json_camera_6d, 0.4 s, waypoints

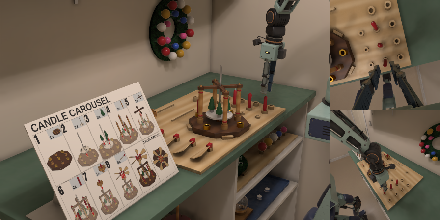R 404 -90 1752, -6 92 39, 59 -28 76, 32. Base. Camera 649, 0 -94 -35
{"arm": {"position": [0.404, -0.090, 1.752], "rotation": [-0.806, -0.273, 0.526, 0.589, -0.279, 0.758], "gripper": 0.032}, "base": [0.000, 0.000, 0.000]}

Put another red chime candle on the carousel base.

{"arm": {"position": [0.404, -0.052, 1.766], "rotation": [-0.805, -0.271, 0.527, 0.590, -0.280, 0.758], "gripper": 0.032}, "base": [0.000, 0.000, 0.000]}
